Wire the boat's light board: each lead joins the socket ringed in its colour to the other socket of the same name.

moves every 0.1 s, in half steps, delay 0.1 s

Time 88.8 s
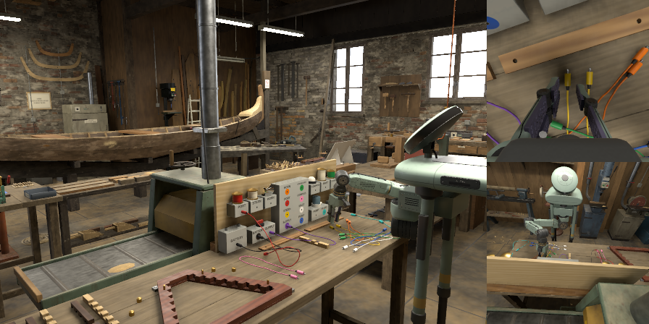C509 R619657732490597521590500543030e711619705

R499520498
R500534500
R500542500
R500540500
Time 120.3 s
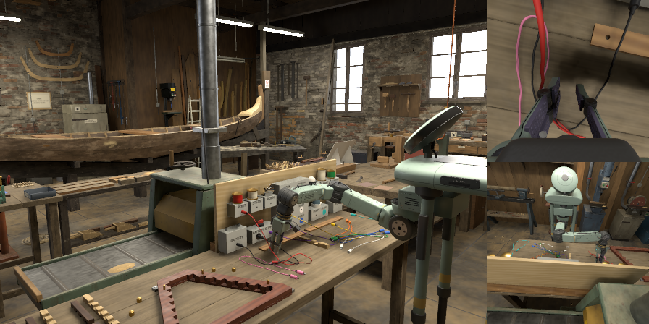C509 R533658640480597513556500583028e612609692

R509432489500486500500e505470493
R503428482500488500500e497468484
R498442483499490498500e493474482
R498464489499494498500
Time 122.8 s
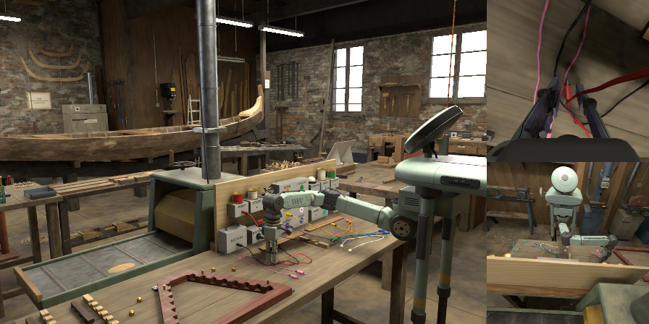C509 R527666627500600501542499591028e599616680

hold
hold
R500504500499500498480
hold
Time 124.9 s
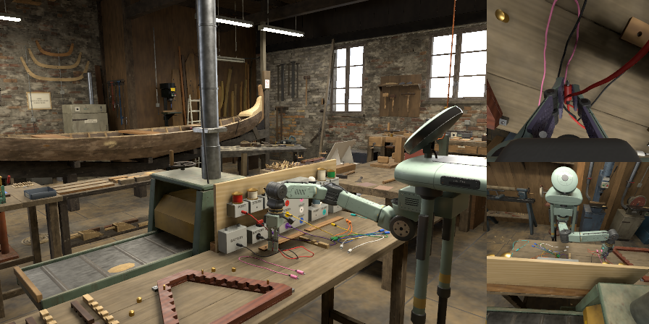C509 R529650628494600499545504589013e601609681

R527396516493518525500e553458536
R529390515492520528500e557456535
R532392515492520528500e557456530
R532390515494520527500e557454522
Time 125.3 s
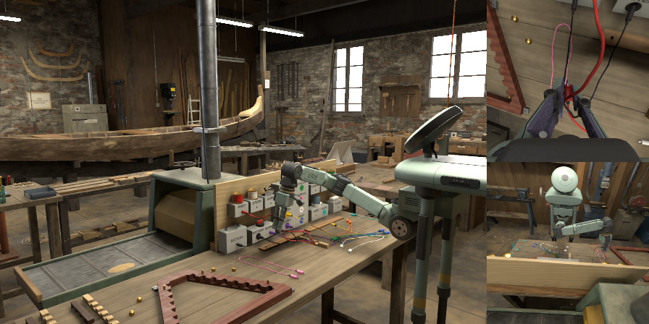C509 R535624631472596496555519581013e615597690

R530392516497522527500e554456517
R530388516498522528500e550458512
R530392513497522527500e531478508
R530396513495522525500e524482503
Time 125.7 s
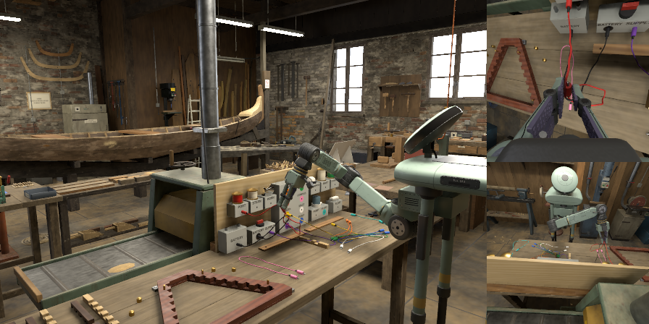C509 R542601635453588500562533571014e625590693

R523418514497520521500
R522440513500518516500
R522478513501516504500
R523514514500516494500
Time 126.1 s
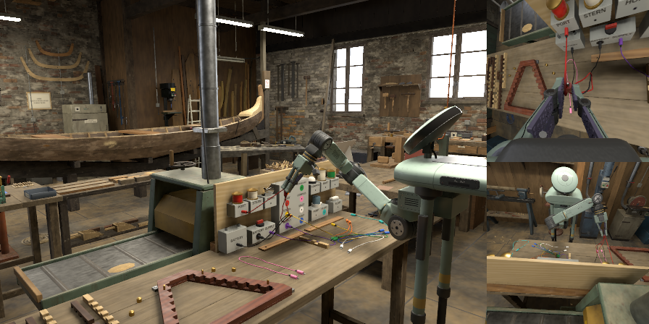C509 R545590638444583507567541562013e630586693

R523554520498518483500
R524584527497522476500
R522604534495524470500e502524517
R519612537492526470500e502528517
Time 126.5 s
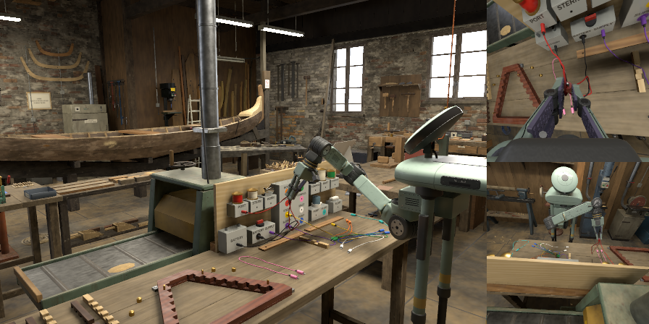C509 R550606644459590512581531550013e631589696

R520610535491528471500e503530519
R522610534488530471500e507528518
R522608534486530472500e507532520
R522608534485530473500e503544521
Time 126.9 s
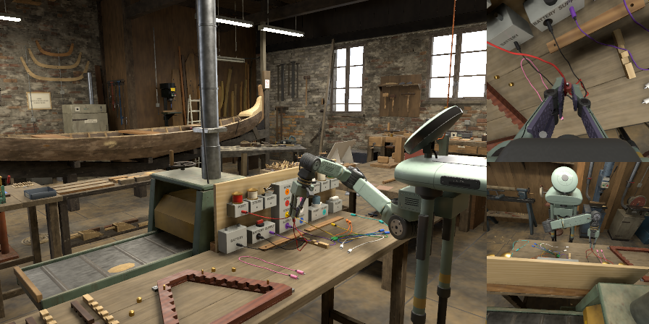C509 R554626650478597512593517532013e632594699

R519600531483528475500e504548523
R519594528485526476500
R522584523487522479500
R516576518491520487493
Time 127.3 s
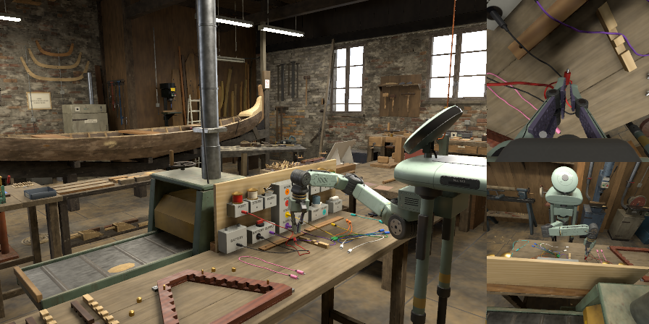C509 R558646656496600503599503512007e632603704

R505554512
R501526504499504498500
hold
hold
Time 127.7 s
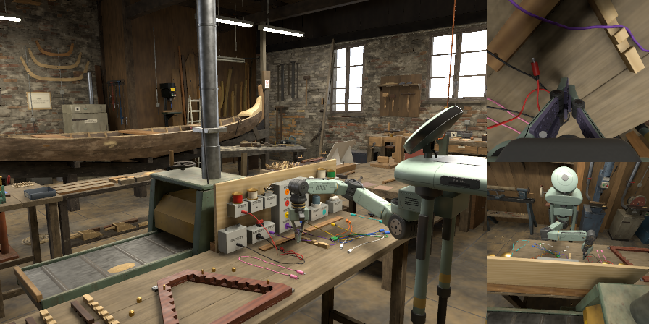C509 R559656659500600500600500505000e634610706

hold
R500500500
hold
R500494500500500500540
R500474500500500500540
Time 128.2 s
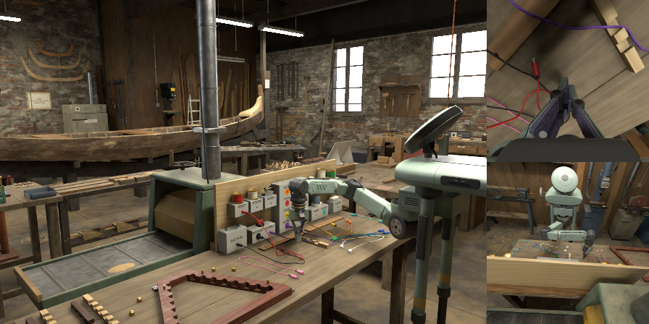C509 R559655658500600500600500505000e634610706

R494460500503500500540
R476466497508498501540
R452488497517494501500
R426524503528490502500
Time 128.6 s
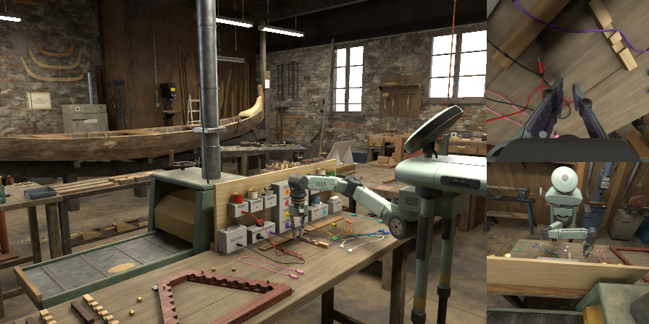C509 R557649658500600503600500505021e631607704

R420548508532490504500
R443544510524494503500e454496468
R469526511
R489510509504498502500
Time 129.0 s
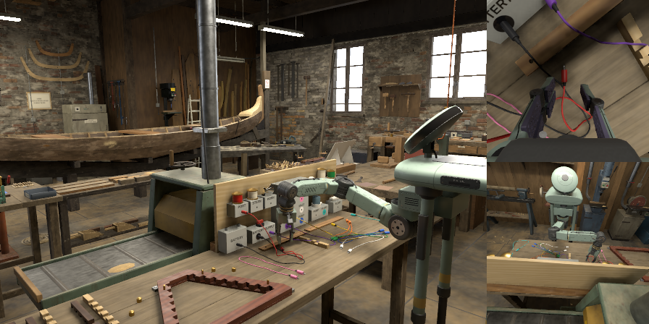C509 R542657660498597522599499511045e618605696

hold
hold
hold
hold
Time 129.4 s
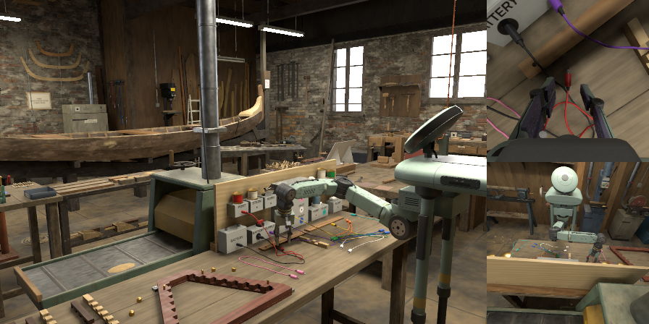C509 R541657660497597523599500512045e618605696

R500500500500500500478
hold
hold
hold
hold
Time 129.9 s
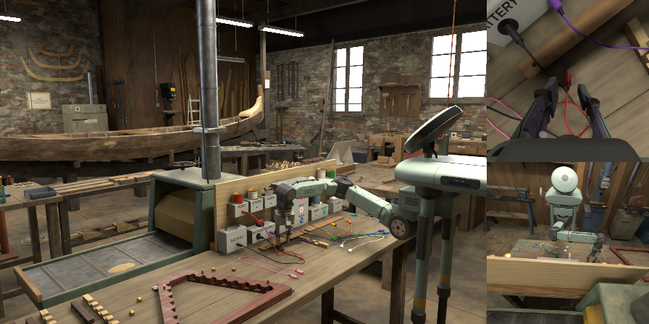C509 R541657660497597523599500512027e618605696

hold
R500506500
R500518500
R502532499
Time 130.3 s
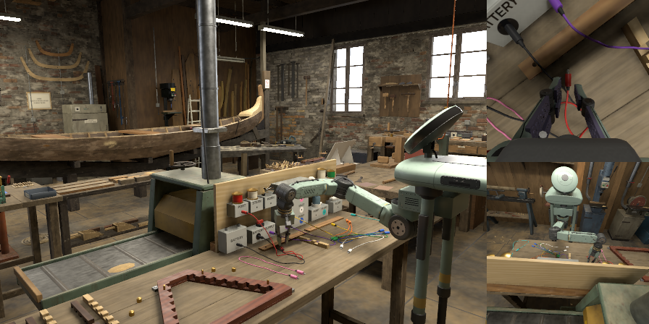C509 R541658660497597523599500512023e618606696

R502542499498498501500
R500540500
R500528500
R500516500
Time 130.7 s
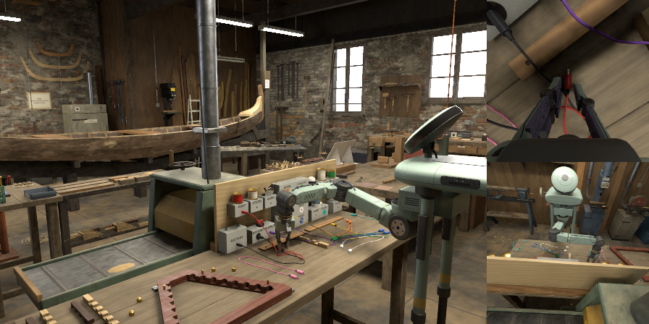C509 R541666660497597523599500513023e618610697

hold
hold
R500504500499500498485
hold
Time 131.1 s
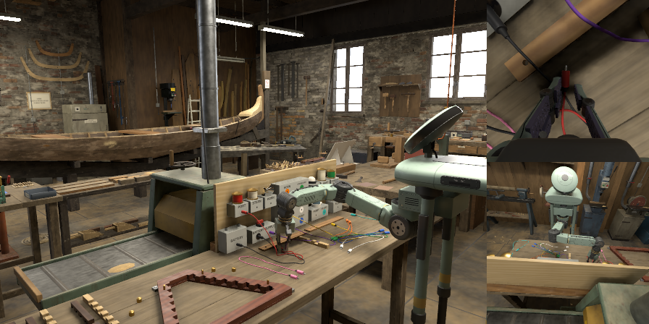C509 R541667660496597523599501513023e618611698

hold
R502502499502500499500
hold
hold
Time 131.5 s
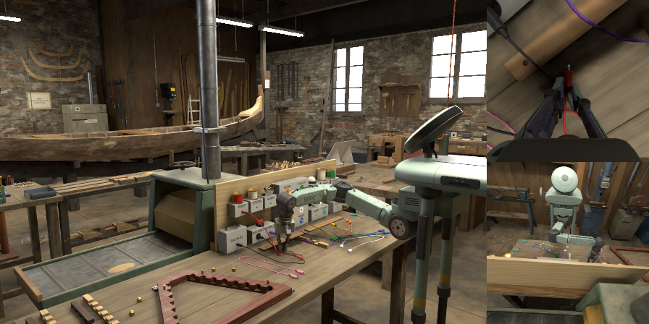C509 R541667660497597523599501513013e618611698

hold
hold
R503484497e504486499
R508470493e505478496
R517468483e506480498
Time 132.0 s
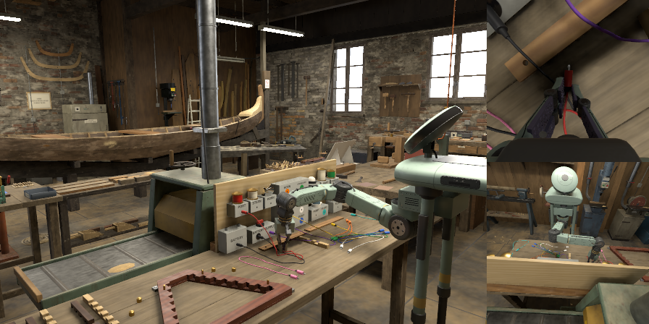C509 R541666660497597523599500513013e618610697

R528476471e507482499
R532466467
R532450475
R530450504499494498500
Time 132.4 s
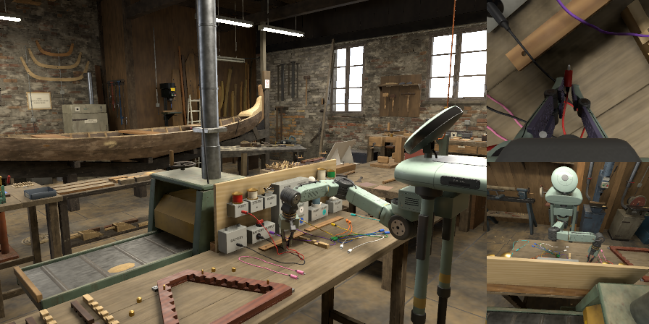C509 R546660655497597523599500513013e619605697

R526460536499488498500
R528462569500480500500
R532454589500472500500e578492538
R537450598500468500500e584492536
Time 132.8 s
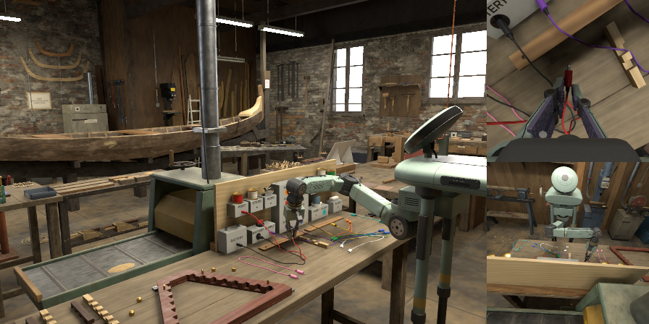C509 R552650661495597522598501521013e628602701

R540448601502466499500e584498533
R540450601502464499500e580502528
R537450600503464500500
R532450604503466500500
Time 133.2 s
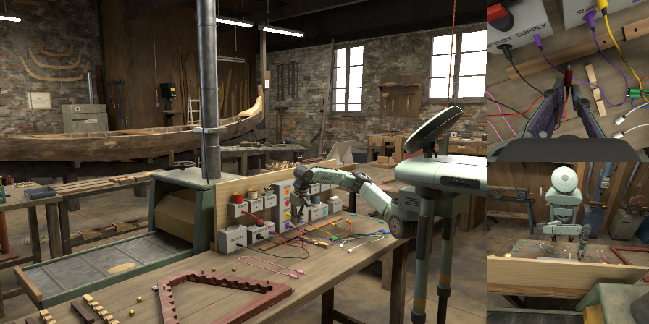C509 R560639682489597520590501544013e646602708

R525452608502466499500
R512462596502472499500
R498472581501480502500e517498501
R492482552503488500500
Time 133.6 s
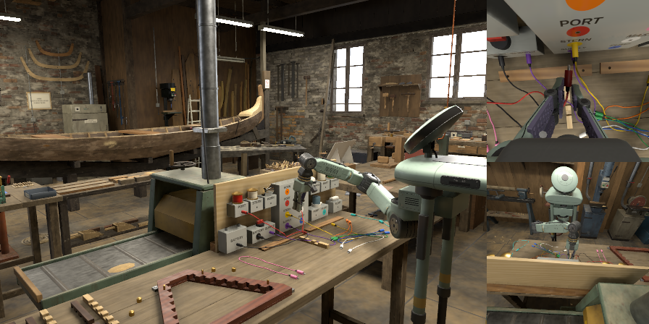C509 R565629705484597517576501565013e657604711

R492492528
hold
R496500501
hold
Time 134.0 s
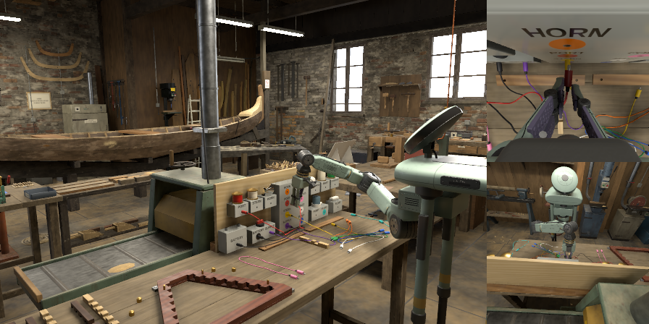C509 R564627711484597518573500568013e657603711

R500500500
hold
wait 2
R497500503498496501500
R495502507497492500500
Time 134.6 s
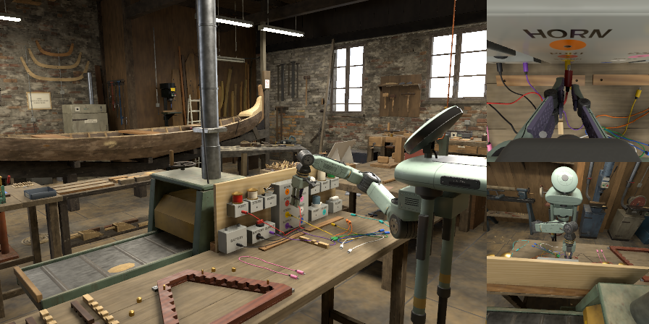C509 R564627711483597517573500569013e657604711

R494502511499490498500
R492502512500490500500
R489500512
R488500513500498500500
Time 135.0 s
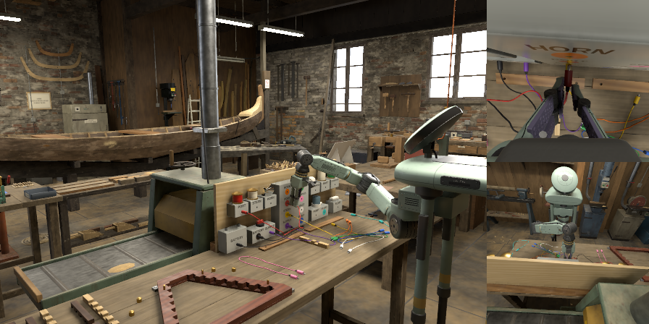C509 R563628713483597515568501573013e656604711

R486500512
R488502513503500503500
R485504516505500506500
R483504520507500508500
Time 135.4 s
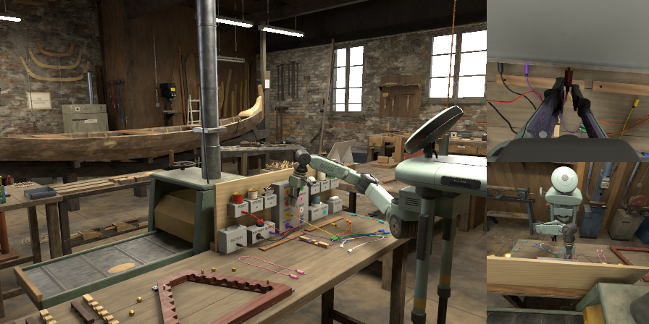C509 R561628715483597515568501574013e654605711

R481504521
R486506517504500505491
R488506513
R489506512503502503500
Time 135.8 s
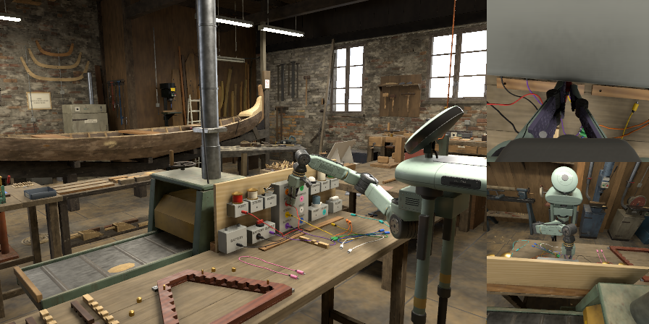C509 R559627716481597517567500574007e653605711

R495504507500502500500
R501502502497502497500
R503506497
R503504497
